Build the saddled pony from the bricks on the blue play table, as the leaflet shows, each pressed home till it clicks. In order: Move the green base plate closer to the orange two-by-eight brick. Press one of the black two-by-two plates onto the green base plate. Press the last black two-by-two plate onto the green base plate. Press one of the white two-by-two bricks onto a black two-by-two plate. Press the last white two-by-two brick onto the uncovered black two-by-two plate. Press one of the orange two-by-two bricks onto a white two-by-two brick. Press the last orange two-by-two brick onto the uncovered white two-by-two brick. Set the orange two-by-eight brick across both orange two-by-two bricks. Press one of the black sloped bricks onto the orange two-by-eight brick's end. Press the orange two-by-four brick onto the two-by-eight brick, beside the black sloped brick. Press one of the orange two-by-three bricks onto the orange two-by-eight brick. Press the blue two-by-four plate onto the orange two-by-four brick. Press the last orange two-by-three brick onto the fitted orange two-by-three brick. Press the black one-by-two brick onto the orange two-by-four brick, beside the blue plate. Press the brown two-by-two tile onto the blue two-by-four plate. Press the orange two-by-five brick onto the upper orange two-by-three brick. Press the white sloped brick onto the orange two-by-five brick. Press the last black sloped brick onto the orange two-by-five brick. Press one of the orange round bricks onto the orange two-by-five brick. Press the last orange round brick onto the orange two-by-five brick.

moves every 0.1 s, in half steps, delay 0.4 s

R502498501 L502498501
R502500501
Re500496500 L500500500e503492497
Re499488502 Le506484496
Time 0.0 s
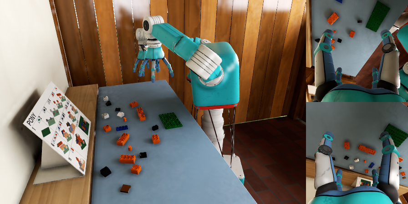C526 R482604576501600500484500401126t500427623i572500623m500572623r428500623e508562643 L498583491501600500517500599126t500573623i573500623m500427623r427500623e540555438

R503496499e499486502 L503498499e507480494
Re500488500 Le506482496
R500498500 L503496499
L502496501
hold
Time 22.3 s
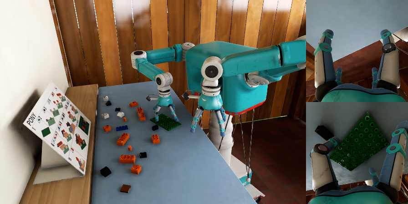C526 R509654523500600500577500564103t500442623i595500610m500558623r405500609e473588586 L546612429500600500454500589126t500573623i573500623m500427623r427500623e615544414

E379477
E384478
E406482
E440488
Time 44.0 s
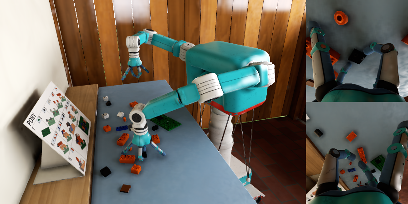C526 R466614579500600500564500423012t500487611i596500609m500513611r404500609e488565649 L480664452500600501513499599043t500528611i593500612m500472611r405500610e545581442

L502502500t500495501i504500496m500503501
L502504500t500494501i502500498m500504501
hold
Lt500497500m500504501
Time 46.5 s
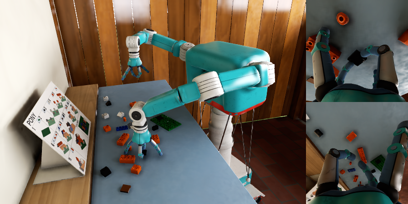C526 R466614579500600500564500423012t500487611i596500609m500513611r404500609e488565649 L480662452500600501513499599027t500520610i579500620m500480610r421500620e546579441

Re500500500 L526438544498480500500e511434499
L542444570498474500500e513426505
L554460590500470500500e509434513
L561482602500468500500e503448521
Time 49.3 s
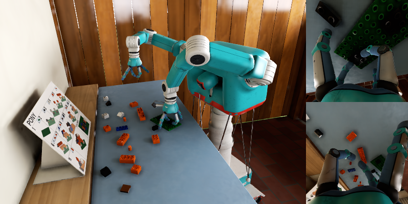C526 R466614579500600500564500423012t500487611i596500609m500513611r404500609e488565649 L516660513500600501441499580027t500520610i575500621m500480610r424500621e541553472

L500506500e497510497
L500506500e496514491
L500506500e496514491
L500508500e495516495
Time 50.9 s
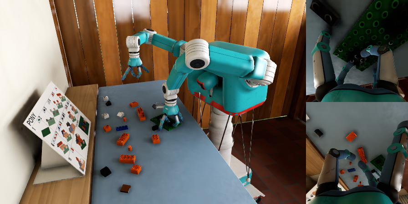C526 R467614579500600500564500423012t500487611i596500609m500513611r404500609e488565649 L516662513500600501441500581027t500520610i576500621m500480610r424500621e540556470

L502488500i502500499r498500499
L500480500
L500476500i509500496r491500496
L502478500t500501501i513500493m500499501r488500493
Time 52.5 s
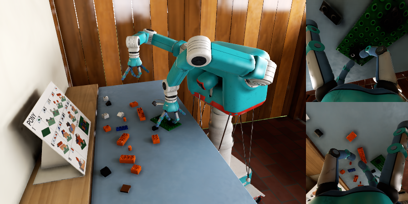C526 R466614579500600500564500423012t500487611i596500609m500513611r404500609e488565649 L516658513500600501441499581022t500518610i595500609m500483610r404500609e542553469

L502500500t500492495i498500502m500512492r502500502
L500506500t500499499i499500501m500503499r501500501
L502512500t500496497i496500503m500507496r503500503
L502514500t500501502i501500500m500498503r499500500
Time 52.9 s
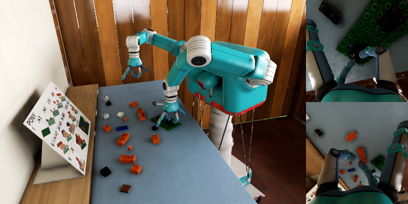C526 R466614579500600500564500423012t500487611i596500609m500513611r404500609e488565649 L516658513500600501441500581016t500515611i597500608m500486611r403500608e541553469

L502516500t500501503m500495504
L502514500498500500500
L502516499t500503504m500494505
L502514499t500504504m500494505r498500498
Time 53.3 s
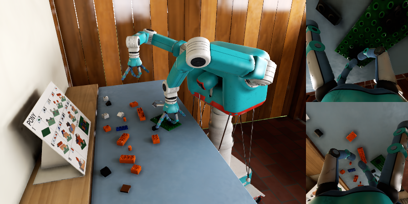C526 R466614579500600500564500423012t500487611i596500609m500513611r404500609e488565649 L516660513500600501441499581006t500512608i595500610m500492607r405500609e541554469

L502512499t500505505m500493505
L502506499t500506506m500492506
L502498499t500507507m500491507
L502488499t500508507m500491507
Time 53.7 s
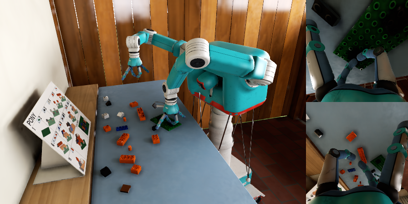C526 R467614579500600500564500423012t500487611i596500609m500513611r404500609e488565649 L516662514500600500441500581005t500509608i596500609m500491607r405500610e540555470

L502482499m500492506
L502480500
L502478500t500498498m500503498
L502484500t500496497m500505497
L502490500m500505497
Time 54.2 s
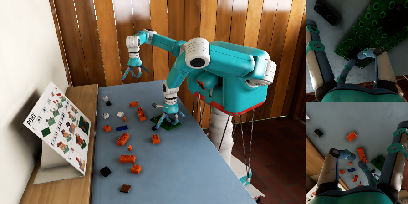C526 R466614579500600500564500423012t500487611i596500609m500513611r404500609e488565649 L516661513500600500441500581011t500512611i596500609m500487611r405500610e541554470

Lm500503498
L500496500t500499499
hold
hold
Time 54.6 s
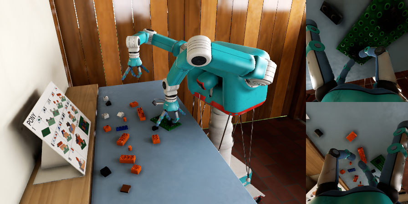C526 R466614579500600500564500423012t500487611i596500609m500513611r404500609e488565649 L516657513500600500441500581019t500516613i596500609m500483614r405500610e542552469

hold
L502484500
L502468500
L502462500
L502466500
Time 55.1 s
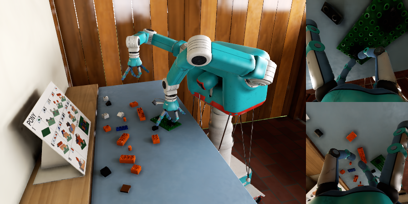C526 R466614579500600500564500423012t500487611i596500609m500513611r404500609e488565649 L516656513500600500441500581012t500513611i596500609m500487611r405500610e542552469

L502478500
hold
hold
hold
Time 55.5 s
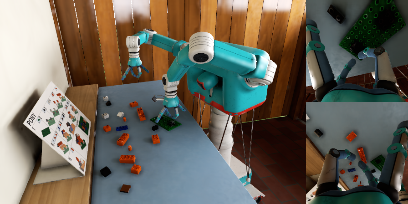C526 R466614579500600500564500423012t500487611i596500609m500513611r404500609e488565649 L516651513500600500441500581012t500513611i596500609m500487611r405500610e543549467

B500500505
B500500518
B500500537
R501496498 L502498499 B499501551
R499498496 B499503555
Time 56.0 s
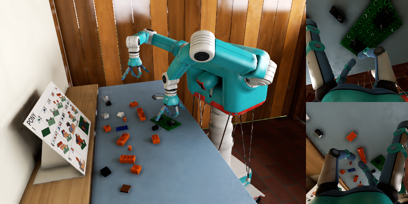C526 R466614579500600500564500423012t500487611i596500609m500513611r404500609e488565649 L516649513500600500441500581012t500513611i596500609m500487611r405500610e544548467

B500504552
B500506540
B500508521
R500498504
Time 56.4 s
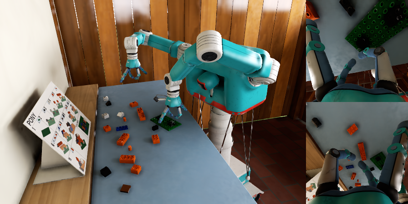C526 R464614568500600500571500429012t500487611i596500609m500513611r404500609e478565639 L520649507500600500434500575012t500513611i596500609m500487611r405500610e552548463

R503496508
R503496504 L501496503
hold
hold
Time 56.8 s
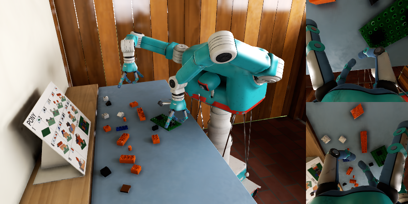C526 R462614553500600500579500438012t500487611i596500609m500513611r404500609e468565626 L524649499500600500426500567012t500513611i596500609m500487611r405500610e561548460

hold
B500500500
Rt500497503m500503503
Rt500484510m500517511
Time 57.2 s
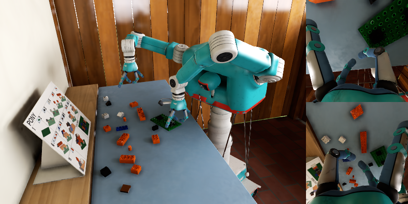C526 R462614554500600500579500438012t500487611i596500609m500513611r404500609e468565626 L525649500500600500426500567012t500513611i596500609m500487611r405500610e562548460

Rt500464514m500539515
Rt500451509m500550509
Rt500461502m500543501
Rt500475497m500526496
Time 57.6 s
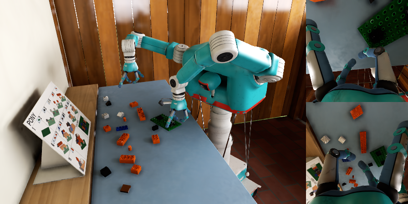C526 R463614554500600500579500438014t500486612i596500609m500513612r404500609e469565627 L525649500500600500426500567012t500513611i596500609m500487611r405500610e562548461

hold
hold
R499500502500504500500t500500499m500500499 L503496499
R485510499500520500500t500512500m500491500 L512488481
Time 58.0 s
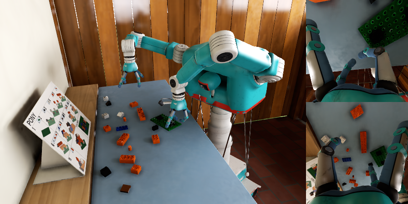C526 R462614554500600500579500438110t500438626i596500609m500561626r404500609e468565626 L525649500500600500426500567012t500513611i596500609m500487611r405500610e562548460

R465524494500540500500t500513500m500488500 L525478459
R447538489500562500500t500511500m500489500 L538470436
R432548489500578500500t500507500m500489500 L548462421
R422554486499584502500t500505500m500489500 L554456413
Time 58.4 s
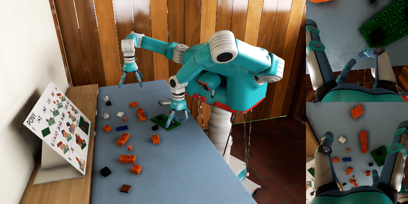C526 R462614554500600500578500437126t500428623i596500609m500572623r404500609e468565626 L525649500500600500425500567012t500513611i596500609m500487611r405500610e562548460

R418558486499586502500t500505500m500489500 L558454406e590468435
R419560484499584502500t500505500m500489500e482526460 L559456404e597472439
R419558484500584500500t500507500m500489500 L559454404
R427552486499586502500t500508500m500488500 L560454402
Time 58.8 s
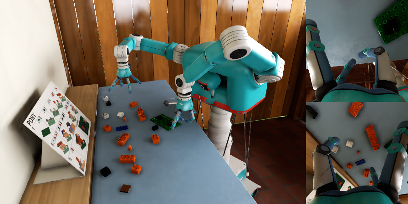C526 R451623551501600500544500410102t500442624i596500609m500558623r404500609e466569623 L533643487500600500425500567012t500513611i596500609m500487611r405500610e572542449

R438546489499586502500t500508500m500488500 L559454404
R450538493499584502500t500507500m500489500 L560454407e613500467
R462532495499580502500t500508500m500494500 L561454405e610506476
R478524496499556502500t500512500m500496500 L557456408e604516480
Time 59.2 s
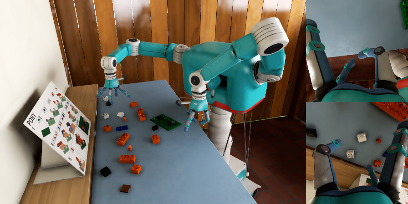C526 R434635548500600500488500401085t500448624i596500609m500546623r404500609e462575614 L544635469500600500426500567012t500513611i596500609m500487611r405500610e594536435

R490516497500528500500t500503499m500495499 L553458415e593532479
R497510501500510500500t500510497i498500501m500483494r503500503 L546464429e577532485
Rt500503499i500500499m500497499r500500499 L538470441e556522494
R502500501t500510498i499500501m500490497r502500501 L529476454e540512500
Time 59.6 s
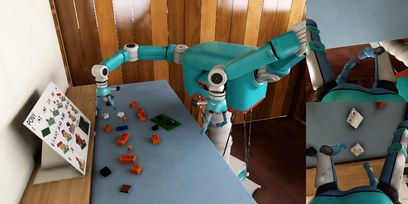C526 R421646546500600500425500433060t500459624i596500609m500532624r404500609e460581606 L558624445500600500426499567012t500513611i596500609m500487611r405500610e620537427

Rt500501501i502500499m500508502r499500499 L522482469
Rm500508502r497500497 L511488483
Rr497500497 L504494496
Rm500504501r497500497
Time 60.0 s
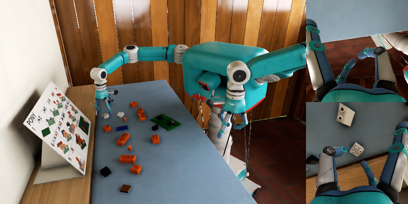C526 R419649545501600500417501444041t500468622i595500610m500522621r405500609e460583604 L568617430500600501426499567012t500513611i596500609m500487611r405500610e638543424

Rr498500498
R500498500r498500498
R499512502
R498526504r498500498
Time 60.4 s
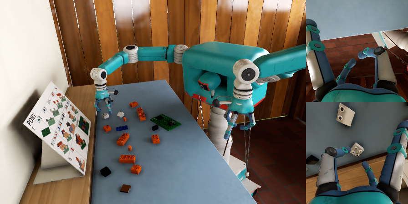C526 R419650545500600500417500444044t500471623i596500609m500528623r407500611e460583604 L571614424500600500426500567012t500513611i596500609m500487611r405500610e642544424

R498534504r498500498
R499534502r498500498
R500526500
R500516500
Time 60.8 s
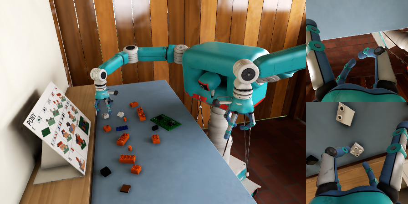C526 R419651545500600500417500444046t500470623i596500609m500530623r408500612e460584604 L571614424500600500426500567012t500513611i596500609m500487611r405500610e642544424

R502508501r496500497
R502500501
hold
Rr497500497
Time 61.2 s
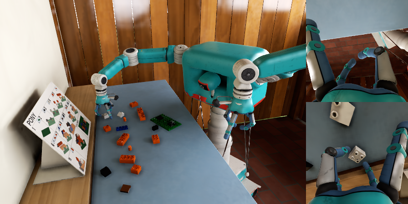C526 R418658546501600500417501444046t500470623i596500609m500530623r410500614e460588603 L571614424500600500426500567012t500513611i596500609m500487611r405500610e642544424

Rt500503500m500496500r497500497
Rt500511500m500489500
Rt500511500m500489500
Rt500507500m500493500
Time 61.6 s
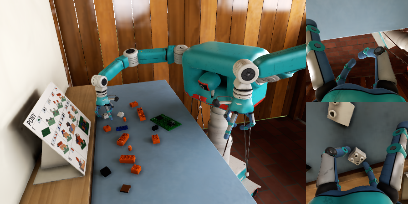C526 R418660546500600500417501444046t500470623i596500609m500530623r407500611e460588603 L571614424500600500426500567012t500513611i596500609m500487611r405500610e642544424

Rt500506497i499500500m500489495r498500498
Rt500515492i497500502m500477487r500500499
Rt500523486i495500504m500467478r502500502
Ri495500504m500469479r504500503
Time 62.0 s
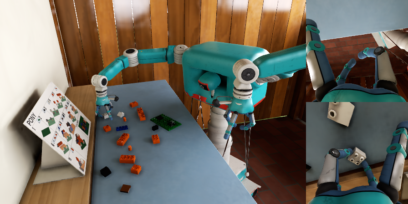C526 R418660546500600500417500444030t500479623i596500609m500522623r407500612e460588603 L571614424500600500426500567012t500513611i596500609m500487611r405500610e642544424

Ri496500503m500469480r504500503
Rr504500503
Ri498500501r504500502
hold
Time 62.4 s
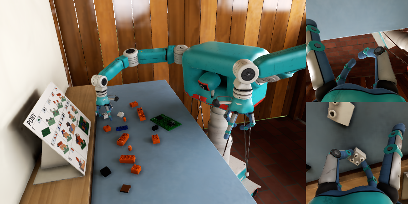C526 R418660546500600500417500444026t500480622i590500614m500520622r410500614e460588603 L571615424500600500426500567012t500513611i596500609m500487611r405500610e642544424

hold
R516478499r505500503e502478510
R533460496e501468516
R560450492499502502500r506500503 L502498501
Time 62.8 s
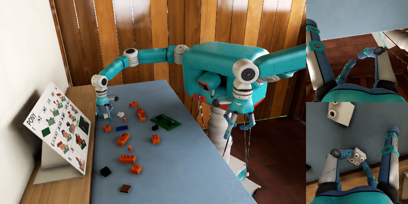C526 R418660546500600500417500444025t500481622i585500618m500520622r414500617e460588603 L571614424500600500426500567012t500513611i596500609m500487611r405500610e642544424

R585452486
R600460483
R612472482r502500501
R617486480
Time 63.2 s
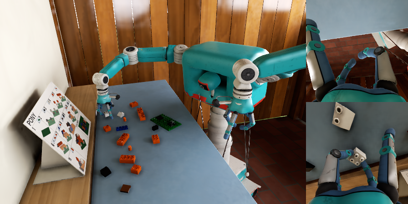C526 R421657545500600500417500444025t500481622i581500620m500520622r418500619e460585605 L571614424500600500426500567012t500513611i596500609m500487611r405500610e642544424

R617498480
R617504480
R619506481e495500473
R619506481
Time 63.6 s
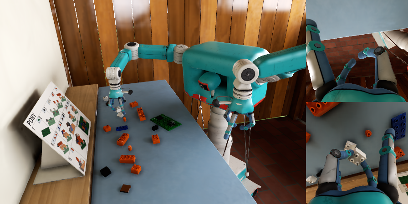C526 R443648541499600500417499444025t500481622i581500620m500520622r423500621e461579611 L571615424500600500426500567012t500513611i596500609m500487611r405500610e641544424

R616508482
R605506483
R593506484
R578508487
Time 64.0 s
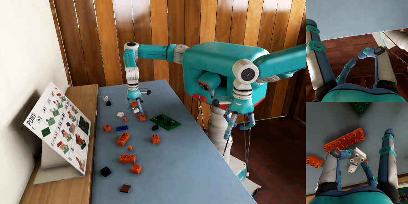C526 R466648538500600500417500444025t500481622i581500620m500520622r424500622e460579608 L571615424500600500426500567012t500513611i596500609m500487611r405500610e641544424

R561510490
R538512494
R519514498
R509510500
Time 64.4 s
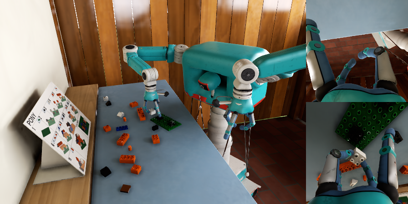C526 R492650533500600500417500444025t500481622i581500620m500520622r424500622e459582596 L571615424500600500426500567012t500513611i596500609m500487611r405500610e641544424

R502506501500502500500
hold
hold
hold
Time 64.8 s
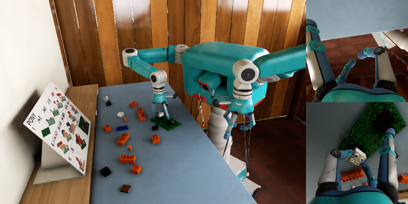C526 R502653532500600500417500444025t500481622i581500620m500520622r424500622e460585589 L571615424500600500426500567012t500513611i596500609m500487611r405500610e641544424

R502496501
hold
hold
hold
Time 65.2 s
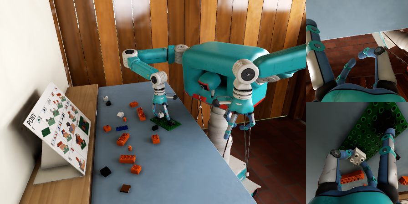C526 R502654532500600500416500445025t500481622i581500620m500520622r424500622e460586589 L571615424500600500426500567012t500513611i596500609m500487611r405500610e641544424

R499498502
R498498504
R498500504500498500500
R499502502
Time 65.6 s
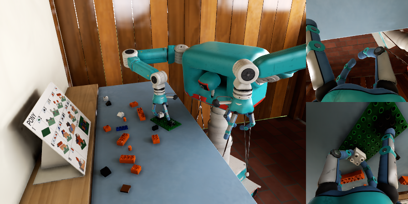C526 R502654532500600500416500445025t500481622i581500620m500520622r424500622e460586589 L571615424500600500426500567012t500513611i596500609m500487611r405500610e641544424

R499502502
R501502503
R502504501
R502506501
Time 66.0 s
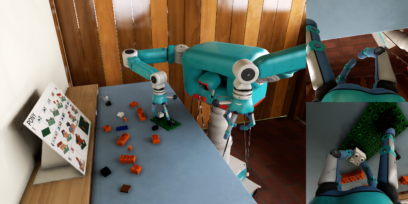C526 R501654532500600500417500444025t500481622i581500620m500520622r424500622e460586590 L571615424500600500426500567012t500513611i596500609m500487611r405500610e641544424

R502508501
R502512501
R500514500
R500512500
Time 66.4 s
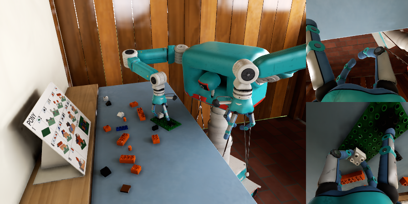C526 R501656532500600500417500444025t500481622i581500620m500520622r424500622e460587590 L571615424500600500426500567012t500513611i596500609m500487611r405500610e641544424

hold
hold
hold
hold
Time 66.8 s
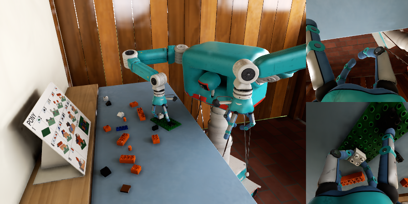C526 R501657532500600500417500444025t500481622i581500620m500520622r424500622e460588590 L571615424500600500426500567012t500513611i596500609m500487611r405500610e641544424

hold
R500506500t500511494i502500499m500483492
R500504500t500501500i501500500m500499500
R502500501t500499500m500501500
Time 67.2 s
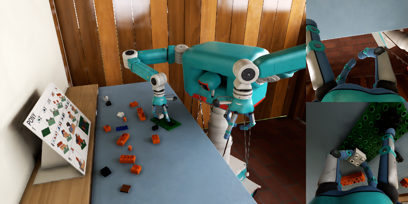C526 R501657532500600500417500444025t500481622i581500620m500520622r424500622e460588590 L571615424500600500426500567012t500513611i596500609m500487611r405500610e641544424

R502498501t500498500m500502500
Rt500497500i499500500m500503500
Rt500493500i504500497m500506500r494500497
Rt500493501i510500493m500507501r488500493
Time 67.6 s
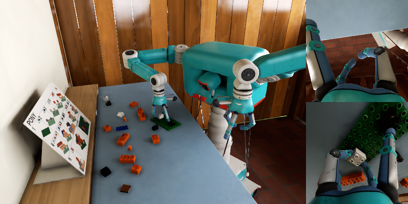C526 R501657532500600500417500444027t500480622i581500620m500520622r424500622e460588590 L571615424500600500426500567012t500513611i596500609m500487611r405500610e641544424

Ri511500492r485500490
Rt500497501i510500492r488500492
Ri507500494r492500494
R499494502i505500496r495500496e500490500
